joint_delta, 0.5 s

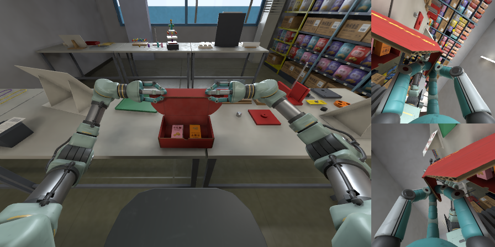R joints 67 41 -53 78 -59 67 -28, 607 -101 238, 15 98 -10, -84 7 -54, 0, tips 0 -5 145, 8 6 147, -6 3 146. L joints 57 28 -23 76 -92 88 -23, 609 98 239, 13 -99 -10, 84 6 54, 0, tips 0 4 145, 9 -6 144, -5 -4 147. Torso joints 250. Base. Head 0 42. Camera 109 0 511, 73 0 -68, 0 -100 0

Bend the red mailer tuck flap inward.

R542511458499539488793500t500492500i502500497m496503498 L522504495505500497816500t500508499i500500499m498500495 B500500500
